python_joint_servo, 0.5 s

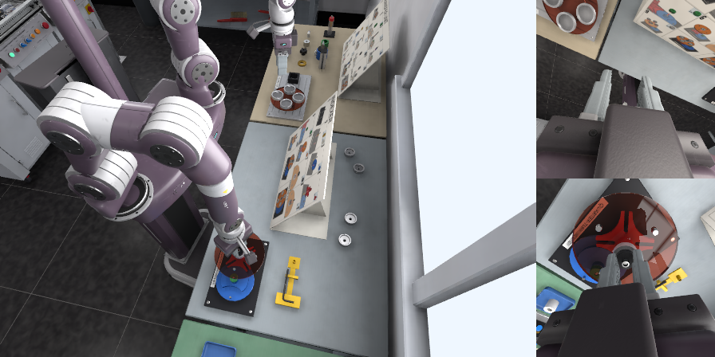R joints -11 17 61 102 -55 0 -92, 302 -141 905, 0 0 -100, 37 93 0, 21. L joints 52 -3 22 123 0 38 -25, 229 401 1131, 0 -1 -100, 45 -89 1, 38. Torso joints 825. Base. Camera 520 -375 1737, -23 50 -84, 93 38 -3
right.servo_j([-0.194, 0.296, 1.067, 1.775, -0.955, -0.001, -1.613])
right.gripper.move(0.021)
left.servo_j([0.904, -0.052, 0.382, 2.143, 0.007, 0.671, -0.445])
left.gripper.move(0.038)
torso.move(0.825)
base.move(0.000, 0.000, 0.000)

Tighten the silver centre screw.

right.servo_j([-0.190, 0.286, 1.082, 1.765, -1.090, -0.002, -1.739])
right.gripper.move(0.000)
